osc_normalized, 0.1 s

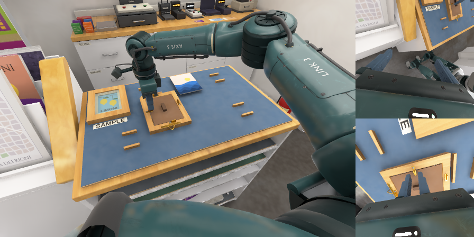R 552 -83 62, 0 0 -100, 100 -4 0, 18. L 385 389 184, 21 -55 -81, -57 -74 36, 110. Base. Head -20 46. Camera 105 -27 440, 65 -24 -72, -34 -94 0

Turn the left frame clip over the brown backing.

[0.005, -0.058, 0.028, 0.000, -0.001, -0.242, 0.67, 0.000, 0.000, 0.000, 0.000, 0.000, 0.000, -1.00, 0.000, 0.000, 0.000, 0.000, 0.000]
